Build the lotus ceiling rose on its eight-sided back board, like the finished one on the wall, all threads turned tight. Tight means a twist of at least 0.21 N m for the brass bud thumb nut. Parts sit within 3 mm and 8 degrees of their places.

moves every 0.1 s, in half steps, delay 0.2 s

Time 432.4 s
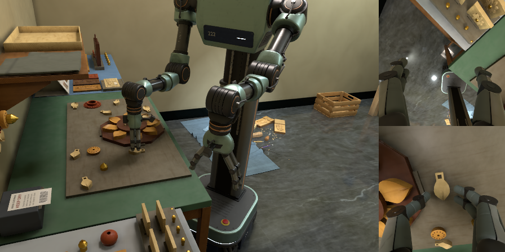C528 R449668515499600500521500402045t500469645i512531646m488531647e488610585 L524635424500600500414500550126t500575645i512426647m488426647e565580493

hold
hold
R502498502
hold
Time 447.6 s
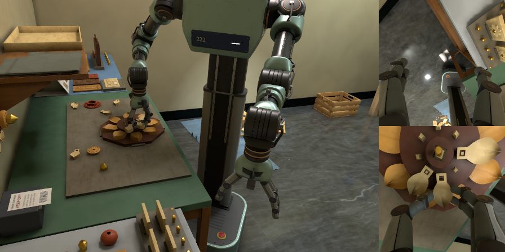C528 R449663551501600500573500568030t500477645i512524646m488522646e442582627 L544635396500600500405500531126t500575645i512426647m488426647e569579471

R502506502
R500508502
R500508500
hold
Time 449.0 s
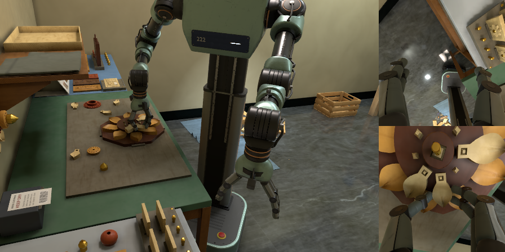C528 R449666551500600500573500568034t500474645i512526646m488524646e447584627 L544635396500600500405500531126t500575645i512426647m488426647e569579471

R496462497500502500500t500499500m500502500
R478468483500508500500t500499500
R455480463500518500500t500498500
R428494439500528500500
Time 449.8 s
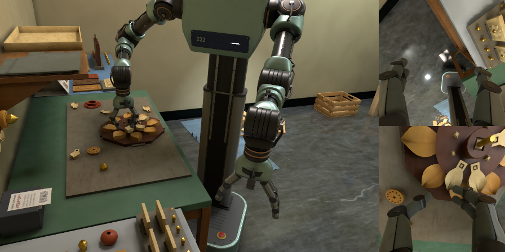C528 R431659536500600500588500548040t500471645i512528646m488528646e426579614 L544635395500600500405500531126t500575645i512426647m488426647e569579471

R399528415500540502500
R399526413500542502500
R401522415500542502500
R413514427500536502500
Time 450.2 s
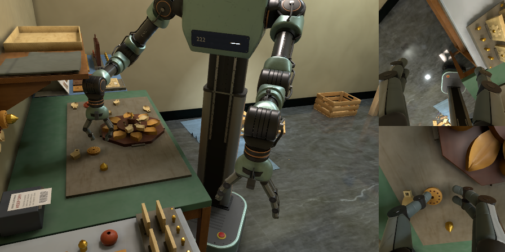C528 R408665516500600500598500518041t500470645i512528646m488528646e429594596 L544635396500600500405500531126t500575645i512426647m488426647e569579471

R429510442500528502500
R454508465499518504500
R482508487
R496506499498502502500
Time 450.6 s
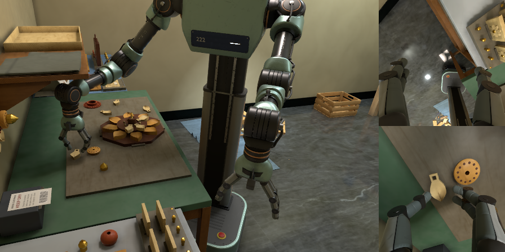C528 R390669501501600500600499494041t500470645i512528646m488528646e429599572 L544635395500600500405500531126t500575645i512426647m488426647e569580471

R502502502
R502500502
hold
hold
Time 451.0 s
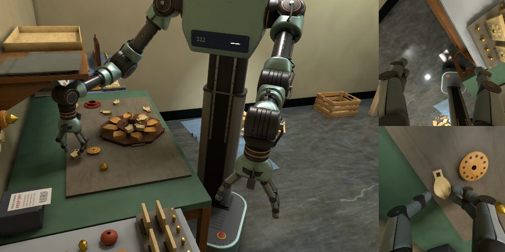C528 R389670500500600500600500492041t500470645i512528646m488528646e429599569 L544635396500600500405500531126t500575645i512426647m488426647e569580471

hold
hold
R504502501t500497500i500504500m500504500
R504508501502500502500
R502514500
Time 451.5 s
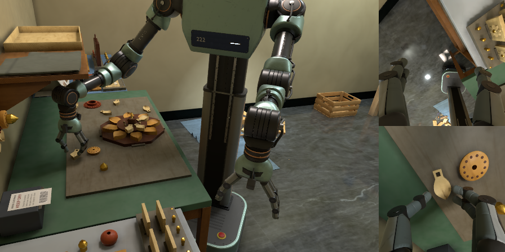C528 R389670500500600500600500492041t500470645i512528646m488528646e429599569 L544635395500600500405500531126t500575645i512426647m488426647e569580471

R502516500
R502514500
R502510500
hold
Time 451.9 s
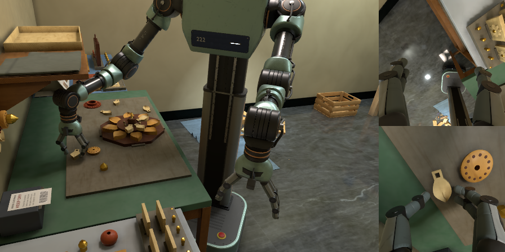C528 R389674500499600500600501492047t500468645i512532646m488532646e430600567 L544635395500600500405500531126t500575645i512426647m488426647e569580471

R502500502
hold
hold
R502496502500500498500t500504500i500496500m500496500
Rt500511500i500489500m500489500
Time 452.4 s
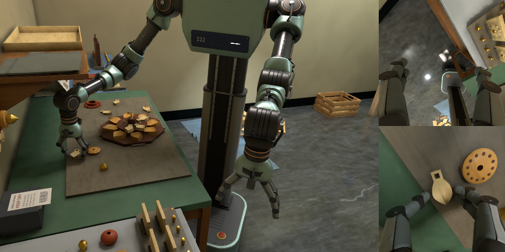C528 R389675500499600500600501492047t500468645i512532646m488532646e431600566 L544635396500600500405500531126t500575645i512426647m488426647e569580471

Rt500511500i500489500m500489500
Rt500510500i500489500m500489500
Rt500501500i500499500m500501500
Rt500505497i500496498m500500499
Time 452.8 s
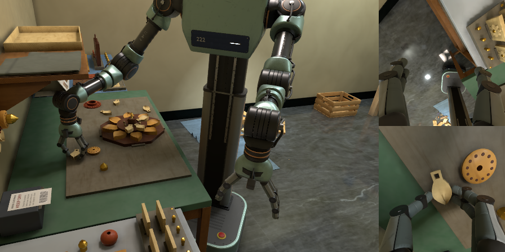C528 R389675500500600500600500492033t500475645i512525647m488524646e431600566 L544635396500600500405500531126t500575645i512426647m488426647e569580471

R502490502t500509496i500493497m500497498
R502482502
R507472505500494500500t500510498i500489498m500494499
R516468514500484500500t500509498
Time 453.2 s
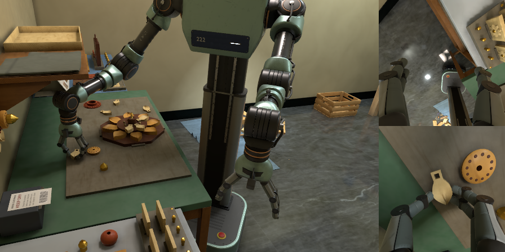C528 R389675500500600500600500492030t500477645i512526646m488522646e431600566 L544635396500600500405500531126t500575645i512426647m488426647e569580471

R537470536500462500500m500495499
R564476561500436500500i500489497
R586478581500420500500
R593476588500416498500
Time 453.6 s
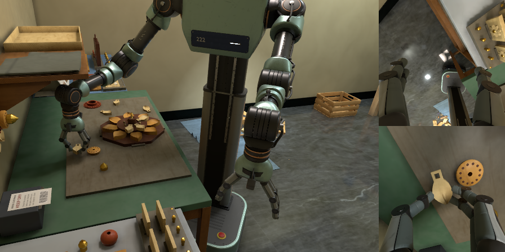C528 R393669503500600501600500506029t500477645i512525647m488521646e429599574 L544635395500600500405500531126t500575645i512426647m488426647e569580471

R597474588500420498500
R598472591500426498500
R597472588500436498500
R598470593500442498500
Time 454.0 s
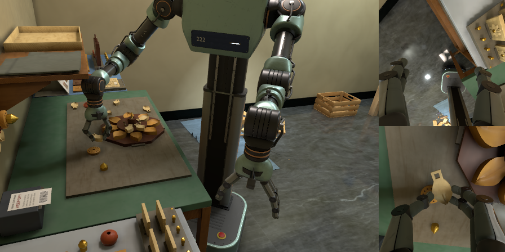C528 R412664522499600500579500562029t500477645i512525647m488521646e428592599 L544635396500600500405500531126t500575645i512426647m488426647e569579471

R598470593500450498500
R598472591500460498500
R595478588500470498500
R593484586500476498500
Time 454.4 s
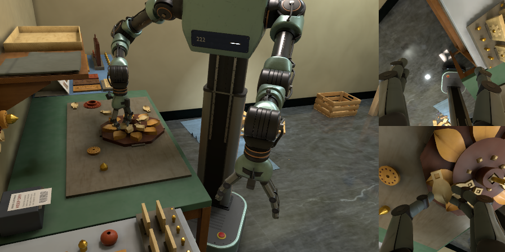C528 R433658541500600500544500590029t500477645i512525647m488521646e420571615 L544635396500600500405500531126t500575645i512426647m488426647e569579471

R577494571500484500500
R553504552500492500500
R530518530
R511528510
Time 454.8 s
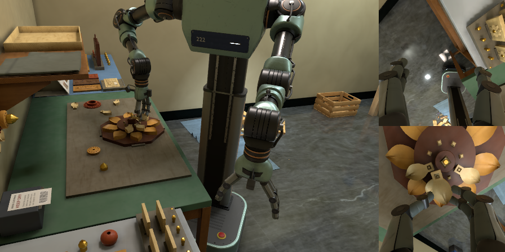C528 R452655559500600500527500596029t500477645i512525647m488521646e425563626 L544635395500600500405500531126t500575645i512426647m488426647e569579471

R502528500
R500522500
R500512500
hold
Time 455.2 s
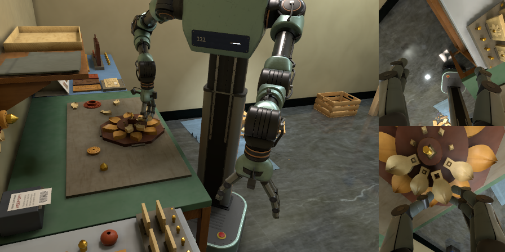C528 R456660562500600500526500597029t500477645i512525647m488521646e441570634 L544635396500600500405500531126t500575645i512426647m488426647e569579471

R502498502
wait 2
R502500502
R502504502500502500500
R503506505
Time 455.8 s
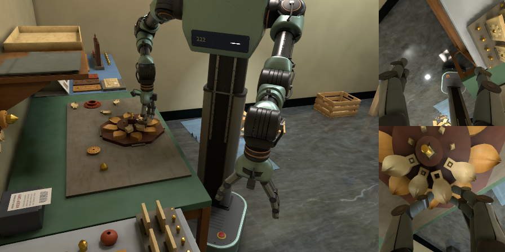C528 R455662562500600500526500597029t500477645i512525647m488521646e444572635 L544635396500600500405500531126t500575645i512426647m488426647e569579471

R501508504
R501510504
R502508500
R502506500
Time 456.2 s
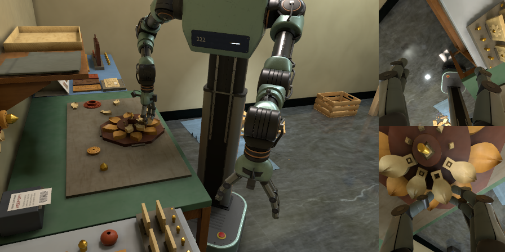C528 R456663563500600500527500596029t500477645i512525647m488521646e446573635 L544635396500600500405500531126t500575645i512426647m488426647e569579471

R500508502
R502508502
R502504502
hold
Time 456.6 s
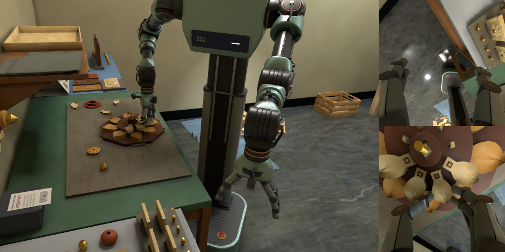C528 R456665563500600500527500596029t500477645i512525647m488521646e449575635 L544635396500600500405500531126t500575645i512426647m488426647e569579471

hold
R502502502500502502500t500507498i500492498m500497500
Rt500502500i500497500m500499500
R501502504t500499500i500501500m500501500
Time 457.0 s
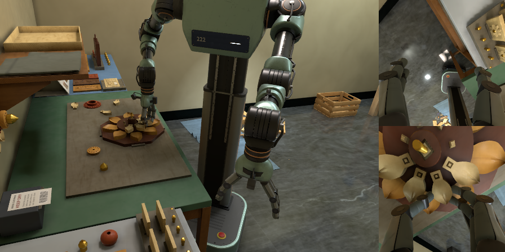C528 R456666563500600500527500596029t500477645i512525646m488520646e450575635 L544635396500600500405500531126t500575645i512426647m488426647e569579471

R501500506t500498500i500502500m500502500
R501492506t500497500i500503500m500504500
R502484502t500497500i500503500m500504500
R500470500
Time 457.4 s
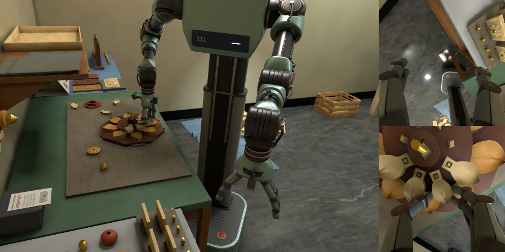C528 R456666563499600500528500596032t500475645i512526647m488521646e451575636 L544635396500600500405500531126t500575645i512426647m488426647e569579471

R496462497500504500500t500498500i500501500m500503500
R480466481500520500500m500503500
R461472462500538500500t500499500i500499500
R438482441500560500500t500499500
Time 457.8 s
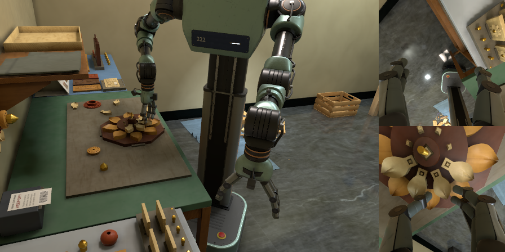C528 R455660563499600500529500596038t500472645i512529647m488525646e442570635 L544635396500600500405500531126t500575645i512426647m488426647e569579471

R418488424500578500500m500501501
R411492415498586500500
R409492413498588500500
R415492417500586502500
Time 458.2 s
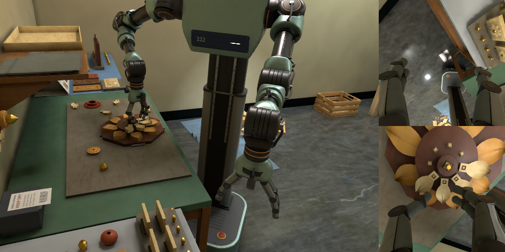C528 R443657551500600501565500576040t500471645i512528647m488528646e419564619 L544635396500600500405500531126t500575645i512426647m488426647e569579471

R422490424500580502500
R441490443498560500500
R463492464498538500500
R484496486500516502500
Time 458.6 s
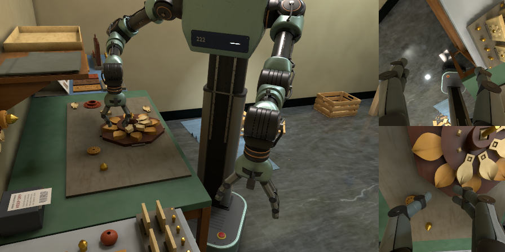C528 R424655533500600501597500523040t500471645i512528647m488528647e418574608 L544635396500600500405500531126t500575645i512426647m488426647e569579471

R496496497
R504496503500500502500
R504496503
hold
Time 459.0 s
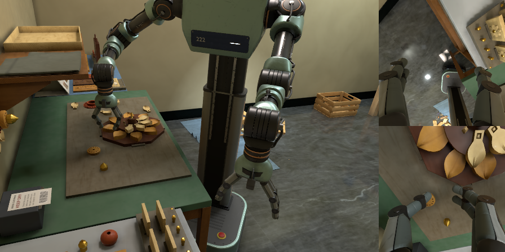C528 R418654527500600500600500506040t500471645i512528647m488528647e418578605 L544635395500600500405500531126t500575645i512426647m488426647e569579471

hold
hold
B496498500
B489495500
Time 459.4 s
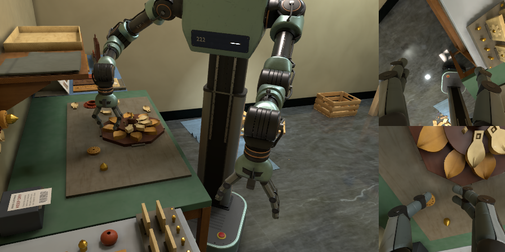C528 R418654527500600500600500506040t500471645i512528647m488528647e418578605 L544635396500600500405500531126t500575645i512426647m488426647e569579471

B480491500
B471487500
B464483500
B457481500
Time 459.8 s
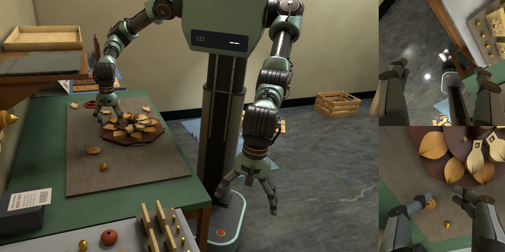C528 R418654533499600501600500506040t500471645i512528647m488528647e417577610 L544635401500600501405500531126t500575645i512426647m488426647e569580476

B452479500
B446476499
B444474499
B439472500
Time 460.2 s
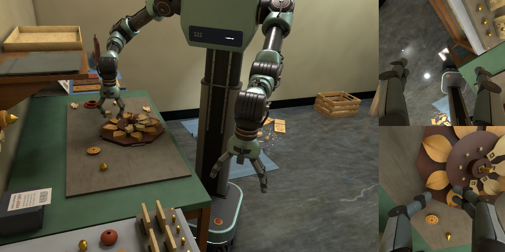C528 R416654555500600500600500506040t500471645i512528647m488528647e415577630 L541635423500600500405500531126t500575645i512426647m488426647e567580496

B438472500
B436471500
B437471500
B438471500
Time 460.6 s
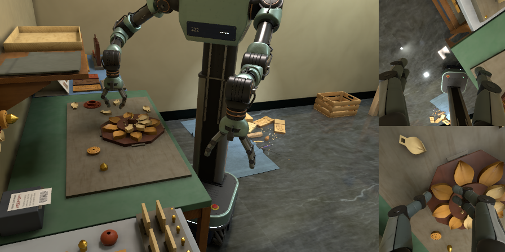C528 R412654584500600500600500506040t500471645i512528647m488528647e412577658 L538635452500600500405500531126t500575645i512426647m488426647e564580524

B439473500
B444475500
B448477499
B453478499
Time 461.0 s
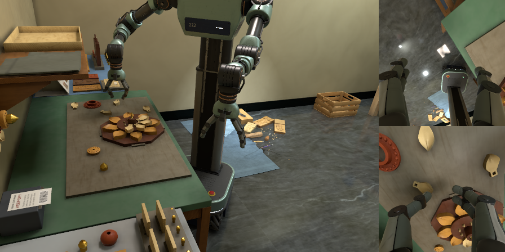C528 R409654614500600500600500506040t500471645i512528647m488528647e409578687 L535634481500600500405500531126t500575645i512426647m488426647e560579553

B459481500
B467485500
B474489500
B482492500
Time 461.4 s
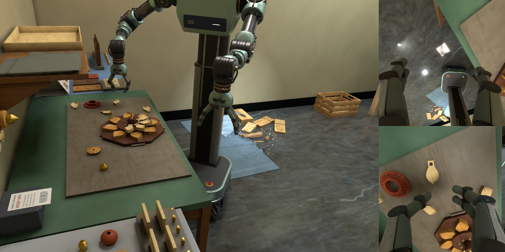C528 R407654633500600500600500505040t500471645i512528647m488528647e407578710 L532634501500600500405500532126t500575645i512426647m488426647e558579576

B491495500
hold
hold
hold
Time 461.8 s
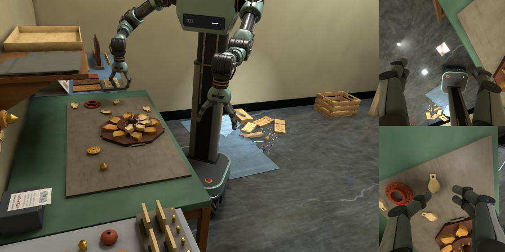C528 R406654643500600500600500505040t500471645i512528647m488528647e406578719 L531634510500600500405500532126t500575645i512426647m488426647e557579585

hold
hold
hold
hold
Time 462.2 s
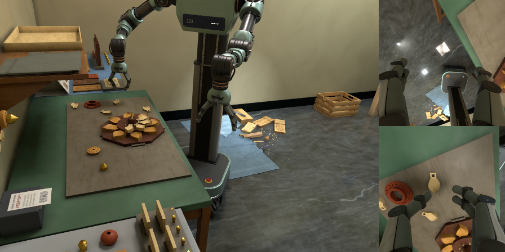C528 R406654642500600500600500505040t500471645i512528647m488528647e406578719 L531635509500600500405500532126t500575645i512426647m488426647e557579585

hold
hold
hold
R502502502 L504502503
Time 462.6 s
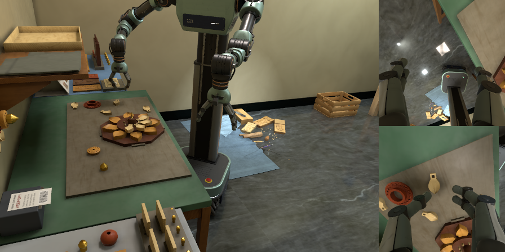C528 R406654642500600500600500505040t500471645i512528647m488528647e406578720 L531635510500600500405500532126t500575645i512426647m488426647e557579585

R502514502e502520498 L504514503e500514498
R502526502e500532498 L502528502e498530498
R502532500e498538498 L502534502e498536498
R502526500e500532498 L502526500e498528498
